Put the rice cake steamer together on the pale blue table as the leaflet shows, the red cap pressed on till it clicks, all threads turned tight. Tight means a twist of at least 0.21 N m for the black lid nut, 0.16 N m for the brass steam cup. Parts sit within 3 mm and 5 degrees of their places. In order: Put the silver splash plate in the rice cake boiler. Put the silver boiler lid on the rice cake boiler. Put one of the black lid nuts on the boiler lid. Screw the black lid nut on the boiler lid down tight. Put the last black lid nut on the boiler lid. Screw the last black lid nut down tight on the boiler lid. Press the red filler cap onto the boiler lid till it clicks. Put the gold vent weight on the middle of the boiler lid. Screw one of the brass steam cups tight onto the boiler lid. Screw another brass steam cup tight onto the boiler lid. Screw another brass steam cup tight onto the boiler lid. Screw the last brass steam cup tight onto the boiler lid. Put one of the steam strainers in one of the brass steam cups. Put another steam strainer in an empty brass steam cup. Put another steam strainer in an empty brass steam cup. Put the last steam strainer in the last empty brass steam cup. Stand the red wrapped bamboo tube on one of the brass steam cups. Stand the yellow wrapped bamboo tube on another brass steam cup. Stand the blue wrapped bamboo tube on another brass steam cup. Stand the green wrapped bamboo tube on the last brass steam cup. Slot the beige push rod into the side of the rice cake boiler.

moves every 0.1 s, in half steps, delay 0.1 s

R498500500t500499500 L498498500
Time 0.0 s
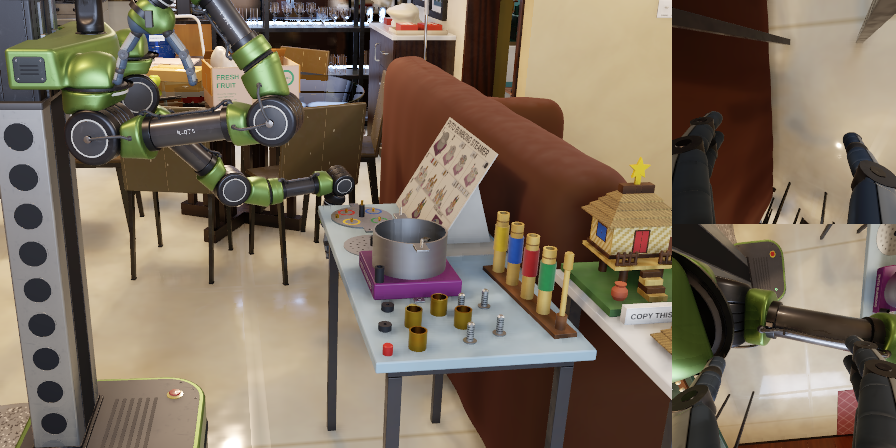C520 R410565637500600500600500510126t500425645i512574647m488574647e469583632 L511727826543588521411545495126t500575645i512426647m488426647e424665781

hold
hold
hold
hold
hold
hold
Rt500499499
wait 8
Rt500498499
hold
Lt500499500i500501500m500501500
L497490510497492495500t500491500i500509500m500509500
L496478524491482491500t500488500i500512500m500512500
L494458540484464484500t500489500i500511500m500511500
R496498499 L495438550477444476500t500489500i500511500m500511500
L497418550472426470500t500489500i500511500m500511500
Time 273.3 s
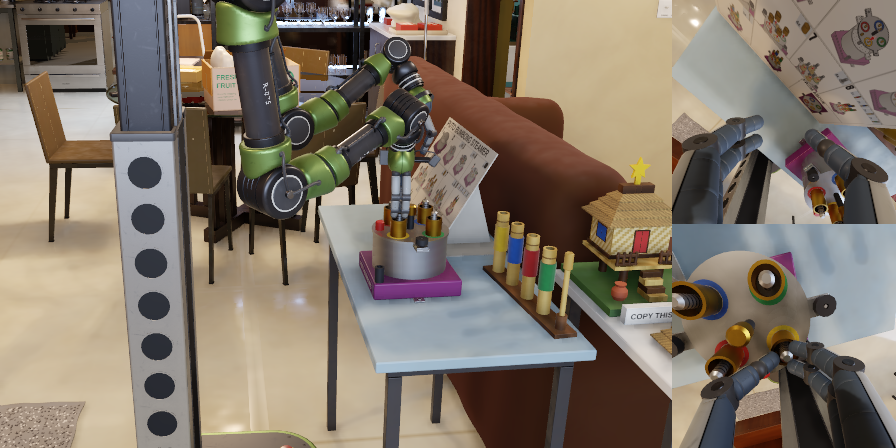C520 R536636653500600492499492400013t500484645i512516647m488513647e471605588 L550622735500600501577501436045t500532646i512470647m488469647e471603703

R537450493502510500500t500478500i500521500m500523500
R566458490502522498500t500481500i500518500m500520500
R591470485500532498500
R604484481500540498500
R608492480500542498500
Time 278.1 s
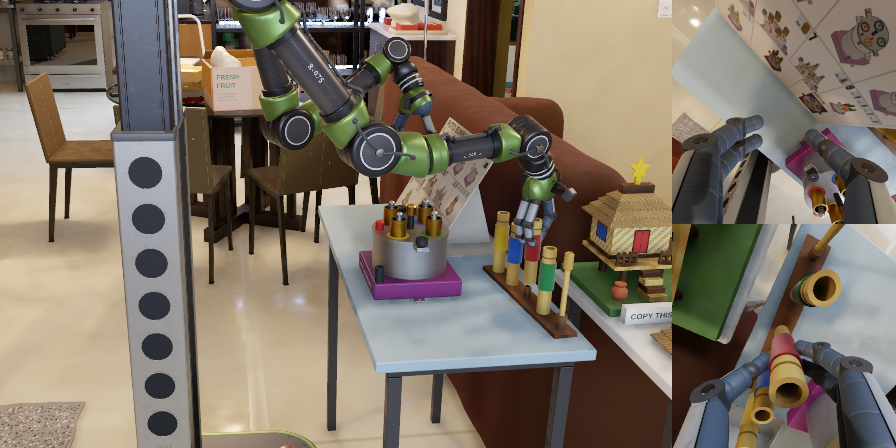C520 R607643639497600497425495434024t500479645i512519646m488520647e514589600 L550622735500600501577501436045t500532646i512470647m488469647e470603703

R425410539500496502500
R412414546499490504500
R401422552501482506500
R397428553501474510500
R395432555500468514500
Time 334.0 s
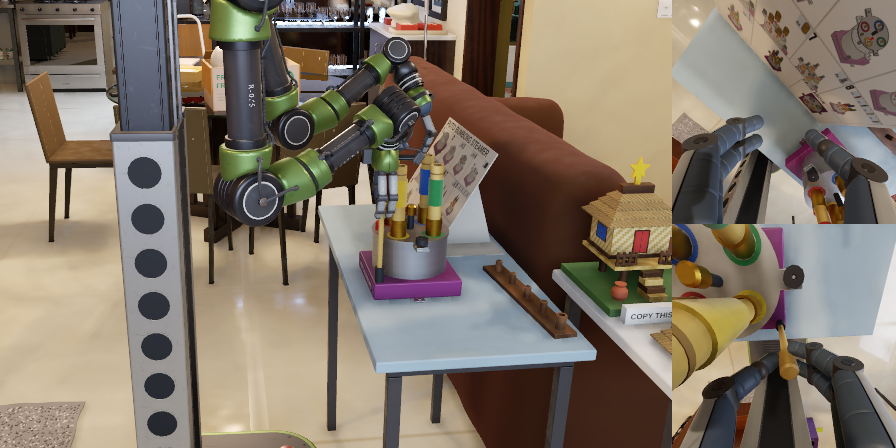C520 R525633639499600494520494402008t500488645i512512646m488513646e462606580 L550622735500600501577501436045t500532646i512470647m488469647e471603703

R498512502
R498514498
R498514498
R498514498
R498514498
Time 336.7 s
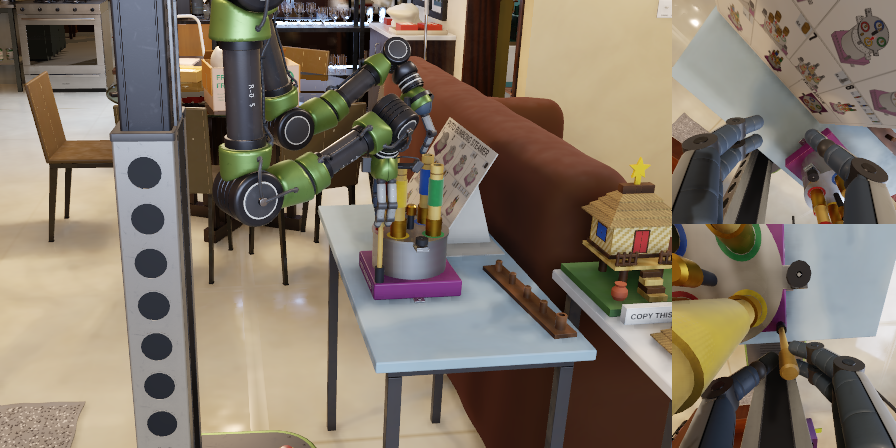C520 R525638640499600493520493402013t500485646i512515646m488516647e461606580 L550622735500600501577501436045t500532646i512470647m488469647e471603703

R499442494500506498500t500490500i500509500m500509500
R500428484500514498500m500507500
R510434463500520498500m500505500
R519450438502526498500
R537468414502532498500
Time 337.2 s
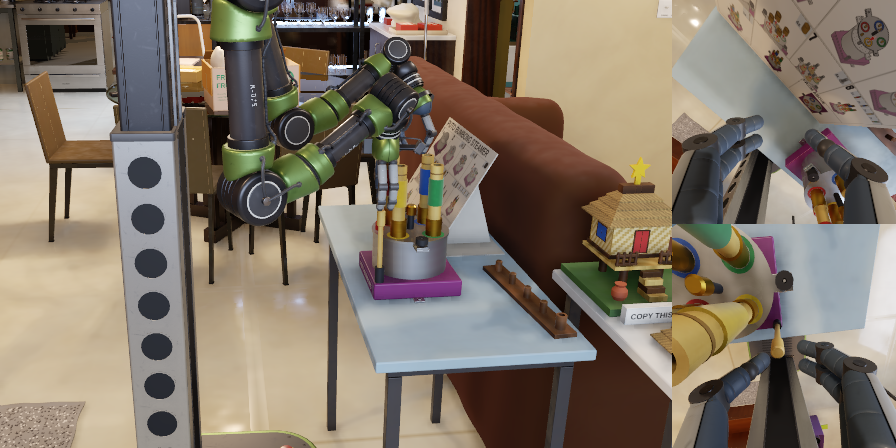C520 R526626637500600493512493401030t500476646i512523646m488523647e462606581 L550622735500600501577501436045t500532646i512470647m488469647e471603703

R552480396502536498500i500501500
R563484388502540498500
R569486387502542498500
R573484388503544496500
R577482390503546496500
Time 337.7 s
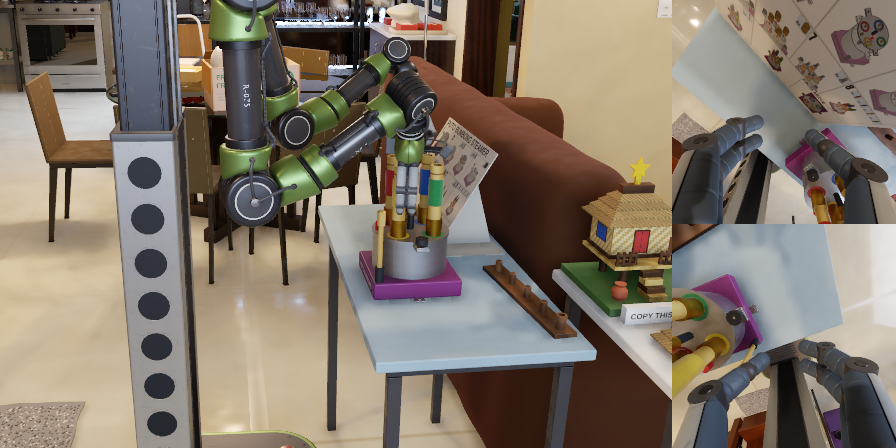C520 R539622613499600497482496402031t500475646i512524647m488524647e462606581 L550622735500600501577501436045t500532646i512470647m488469647e471603703

R579478390501546496500
R579474392500544498500
R579472392500542498500
R578470394502542498500
R574470400502538498500
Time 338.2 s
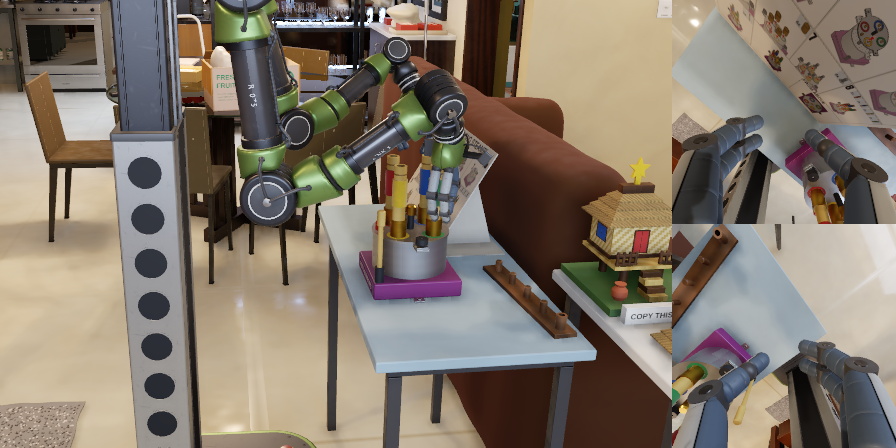C520 R555617591499600499452499412031t500475646i512524647m488524647e474605580 L550622735500600501577501436045t500532646i512470647m488469647e471603703

R564470408502534498500
R549476426500524498500
R532480446500518498500
R517488468
hold
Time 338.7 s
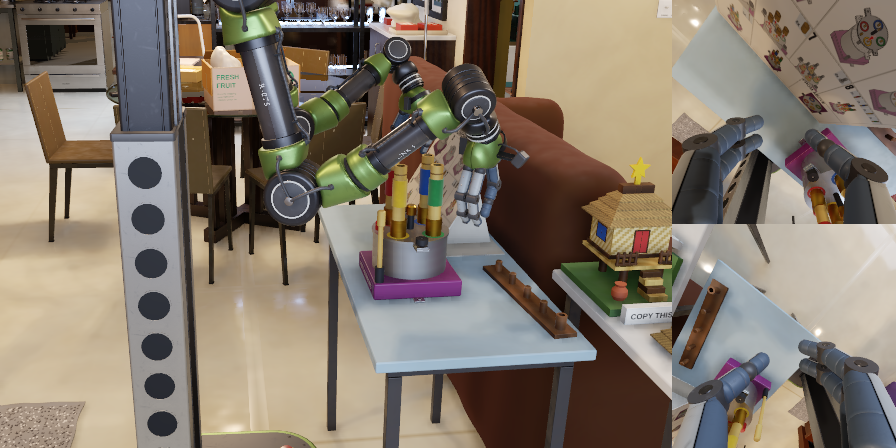C520 R565612577500600500438500422031t500475646i512524647m488524647e483604577 L550622735500600501577501436045t500532646i512470647m488469647e471603703

hold
R498498498498500500500
hold
hold
R498500500
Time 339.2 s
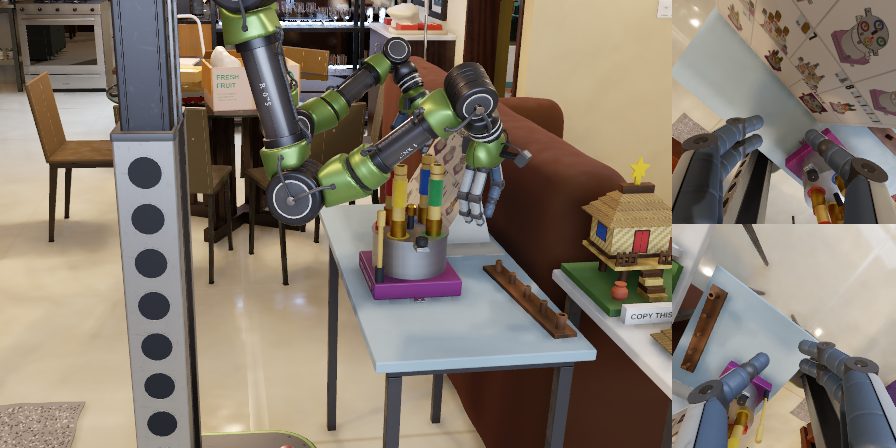C520 R566612575500600500437500422031t500475646i512524647m488524647e484604576 L550622735500600501577501436045t500532646i512470647m488469647e470603703

hold
hold
hold
hold
hold
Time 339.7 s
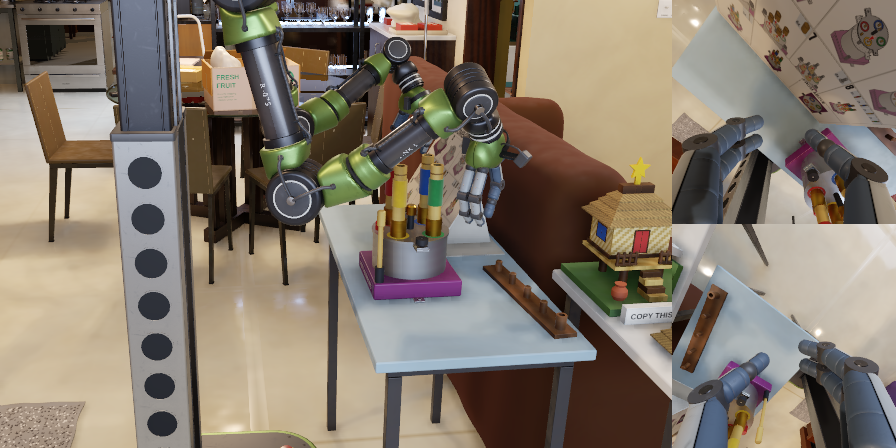C520 R566612576500600500437500422031t500475646i512524647m488524647e484604576 L550622735500600501577501436045t500532646i512470647m488469647e471603703

hold
hold
hold
hold
hold
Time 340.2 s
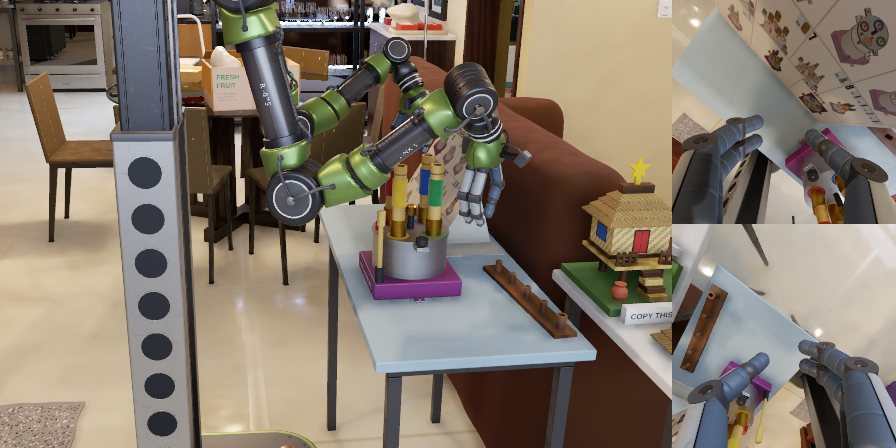C520 R566612576500600500437500422031t500475646i512524647m488524647e484604576 L550622735500600501577501436045t500532646i512470647m488469647e471603703

done
